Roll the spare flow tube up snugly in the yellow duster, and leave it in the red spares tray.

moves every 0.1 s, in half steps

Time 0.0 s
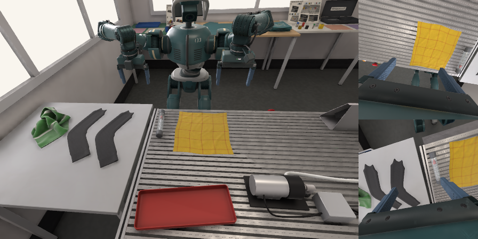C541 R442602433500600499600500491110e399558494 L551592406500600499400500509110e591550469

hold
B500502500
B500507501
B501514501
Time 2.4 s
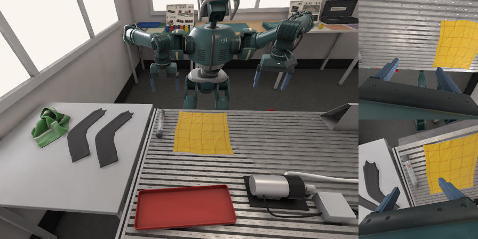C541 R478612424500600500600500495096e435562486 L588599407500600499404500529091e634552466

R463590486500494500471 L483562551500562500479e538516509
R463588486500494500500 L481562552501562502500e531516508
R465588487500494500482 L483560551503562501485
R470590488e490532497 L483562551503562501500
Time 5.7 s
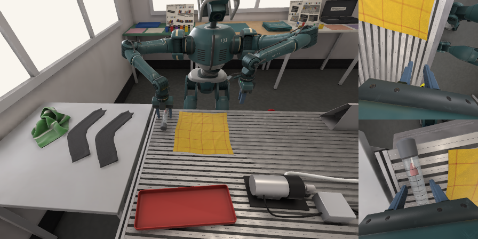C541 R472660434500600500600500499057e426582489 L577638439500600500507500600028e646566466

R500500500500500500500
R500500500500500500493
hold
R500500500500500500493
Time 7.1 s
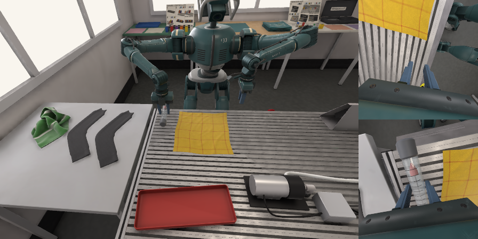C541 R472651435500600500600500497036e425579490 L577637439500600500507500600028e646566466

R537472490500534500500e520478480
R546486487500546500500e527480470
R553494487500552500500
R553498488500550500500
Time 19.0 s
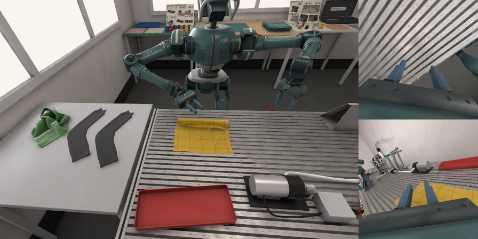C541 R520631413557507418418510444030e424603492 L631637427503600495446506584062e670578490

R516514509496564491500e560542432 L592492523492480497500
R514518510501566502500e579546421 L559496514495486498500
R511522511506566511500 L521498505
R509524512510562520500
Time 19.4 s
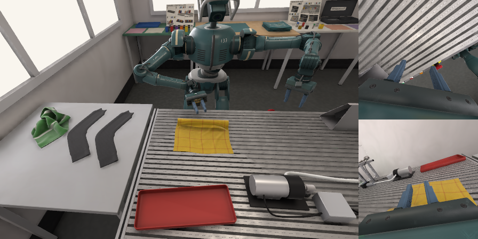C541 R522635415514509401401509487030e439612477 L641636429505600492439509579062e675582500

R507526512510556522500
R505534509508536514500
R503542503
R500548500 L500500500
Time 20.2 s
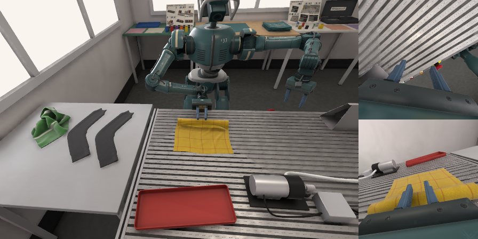C541 R523649417492514401400501508030e455623471 L642636429505600492439509579062e675582499

R500500500501500502500
hold
hold
hold
R502504499
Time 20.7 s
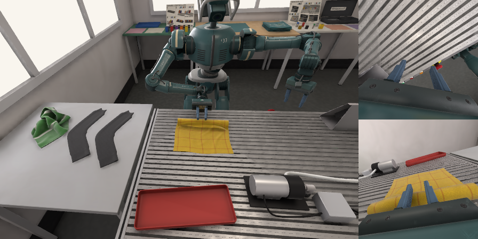C541 R523649417492514401400500508030e455623471 L642636429505600492439509579062e675582499

R502508499
R500512500
R500512500
R500514500
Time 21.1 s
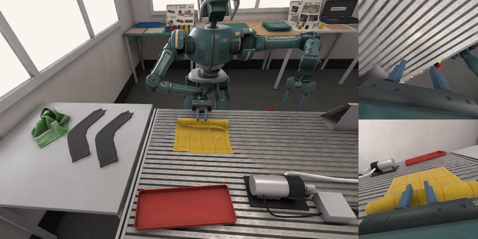C541 R523651417492514401400500508030e455624471 L642636429505600492439509579062e675582499

R501512502499500498500
R500500500500500500500
R500500500
hold
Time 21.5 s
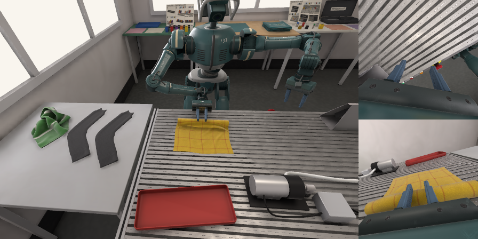C541 R523651417492513401400500508030e455625471 L642636429505600492439509579062e675582499

hold
hold
hold
R498502484
R495504465
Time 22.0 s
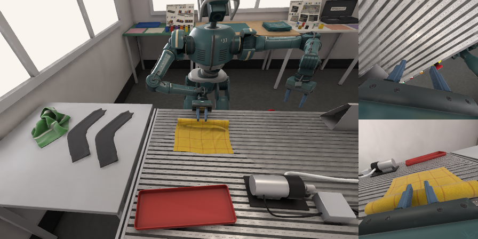C541 R523651416492513401400500508030e455624471 L642636429505600492439509579062e675582499

R495504453
R495506448
R495504446
R495506446
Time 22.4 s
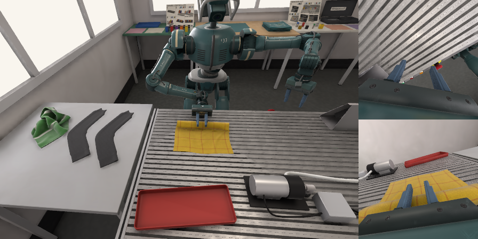C541 R522651405492513401400499508030e456623470 L642636429505600492439509579062e675582499

R495504448
R496506450
R496506455
R496506461
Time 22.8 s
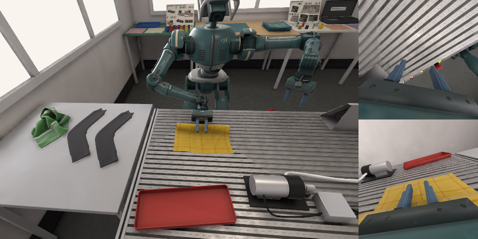C541 R521652395492513401400499508030e457621469 L642636429505600492439509579062e675582499

R498504473
R500500483e504492494
R501488497e499490496
R502476516499500498500e491488499
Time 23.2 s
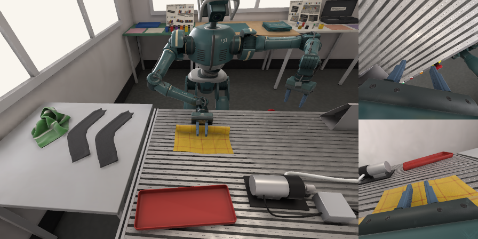C541 R521651391492514401400499508030e458620468 L642636429505600492439509579062e675582499

R504478556e483496506
R506492585500500500500
R506500566
hold
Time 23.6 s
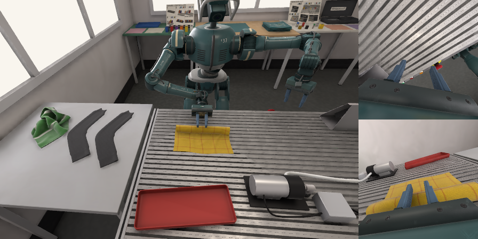C541 R522649404492514401400500508030e455621469 L642636429505600492439509579062e675582499

R501500504
hold
hold
hold
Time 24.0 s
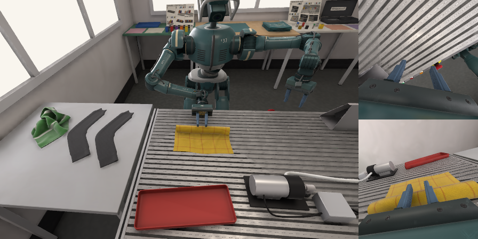C541 R522649404492514401400500508030e455621469 L642636429505600492439509579062e675582499

R499506498
R499510498
R500512500
R502512499
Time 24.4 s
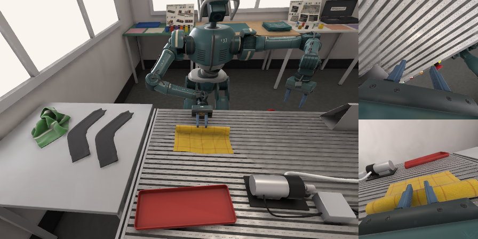C541 R522650404492514401400500508030e455622470 L642636429505600492439509579062e675582499

R502514499
R500500500
hold
hold
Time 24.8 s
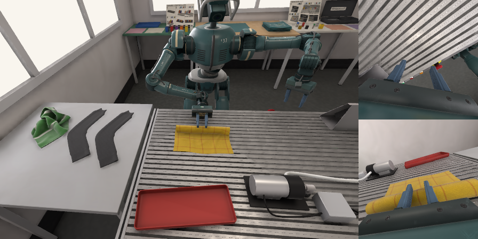C541 R522650404492514401400500508030e456622470 L642636429505600492439509579062e675582499

hold
hold
hold
R499502485
R498502471
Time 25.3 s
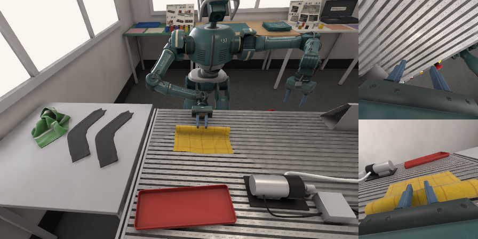C541 R522650402492514401400500508030e456622470 L642636429505600492439509579062e675582499

R496504461
R495506459
R496504456
R496504455
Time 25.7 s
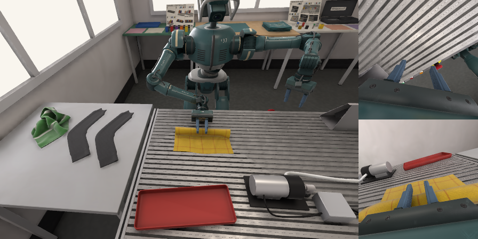C541 R521651393492514401400500508030e457621468 L642636429505600492439509579062e675582499

R496506455
R496504456
R499506462
R499504468
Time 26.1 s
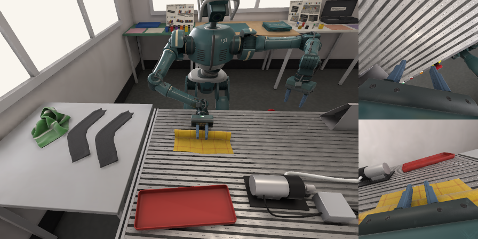C541 R521651385492514401400500508030e460620467 L642636429505600492439509579062e675582499

R498504477
R499500485
R499488498
R500476513e490484497
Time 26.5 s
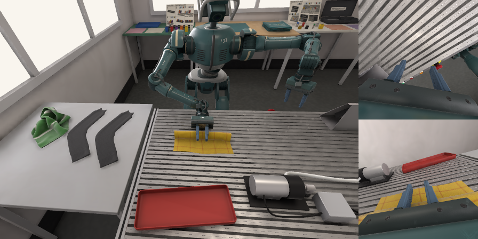C541 R521650383492514401400500508030e460620467 L642636429505600492439509579062e675582499

R504478545
R508492572
R504502556
hold
